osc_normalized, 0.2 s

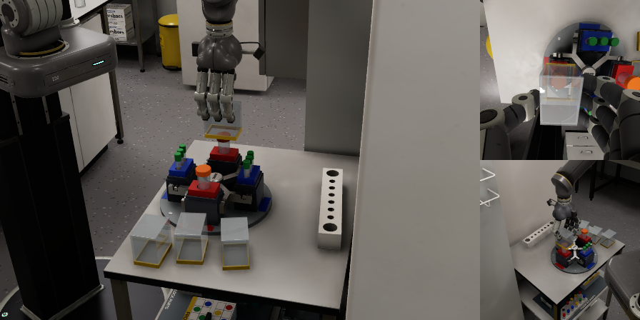R 477 199 1055, 0 -2 -100, 43 -90 2, 49, tips 0 -37 175, 30 36 178, 0 36 178, -30 36 178. Base. Camera 1343 -735 1637, -57 65 -50, 76 65 -2

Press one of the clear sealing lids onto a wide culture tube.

[-0.004, -0.002, -0.129, 0.000, 0.000, 0.000, 0.55, 0.000, 0.000, 0.000, 0.000, 0.000, 0.000, 0.000, 0.000, 0.000, 0.000, 0.000, 0.000, 0.000, 0.000, 0.000]
